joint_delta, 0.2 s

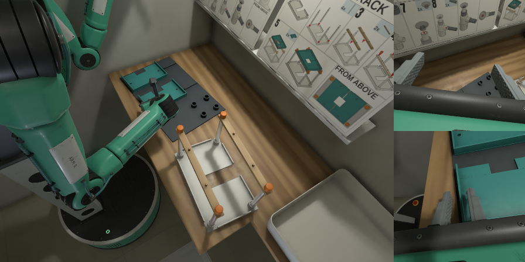R joints -11 5 -22 101 50 -76 100, 340 23 855, -7 77 -64, 100 10 1, 25. L joints 15 -4 2 135 25 -93 157, 556 155 1233, 75 -45 -48, -54 -84 -6, 110. Torso joints 848. Base. Camera 137 -609 1610, 34 44 -83, 84 -54 6

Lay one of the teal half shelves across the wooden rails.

R502497499469503519478500 B500500500
